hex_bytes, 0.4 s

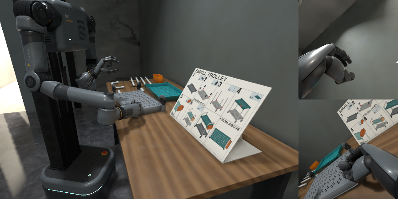R -85 336 822, -5 22 97, 100 5 4, 19, tips 16 28 123, 25 63 124, 6 64 124, -13 40 63. L -199 153 1005, 96 11 27, -11 99 -2, 29, tips 17 -24 123, 26 -70 125, 6 -70 125, -13 -40 67. Base. Camera 413, 0 35 94, 100 0 0

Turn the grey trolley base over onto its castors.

A2A5F67C87306FCB29F5E8008008008007EF8048008008007FF8077D6800800800800800800B0A800800800800800800800800800800800800800800800
